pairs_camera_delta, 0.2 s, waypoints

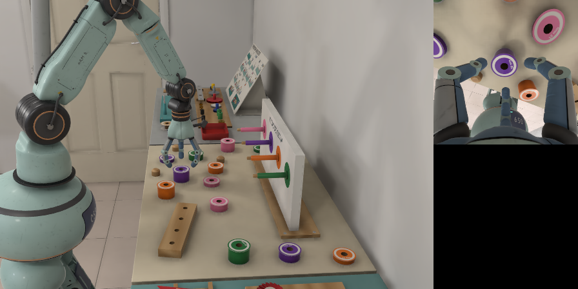R -118 54 1581, -2 92 38, 8 38 -92, 73, tips 0 -45 146, 39 22 146, -39 22 146. Base. Camera 729, 1 -92 -38

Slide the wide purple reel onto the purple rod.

position x=+0 y=+3 z=+2 grip=+1 thumb thumb_x=+0 thumb_y=+0 thumb_z=+0 index index_x=+0 index_y=+0 index_z=+0 middle middle_x=+0 middle_y=+0 middle_z=+0 | base forward=+0 left=+0 turn_left=+0.0
